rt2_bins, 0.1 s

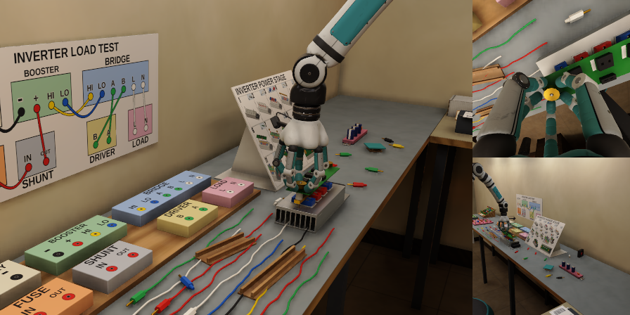R 550 165 108, 0 0 -100, -99 -16 0, 34, tips 0 -25 147, 24 -7 147, 14 20 147, -15 20 146, -23 -7 146. Base. Camera 168 1255 523, 43 -85 -30, -89 -46 5

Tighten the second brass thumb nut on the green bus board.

0 128 128 128 128 128 128 201 128 128 128 128 128 128 128 128 128 128 128 128 128 128 128 128 128 128
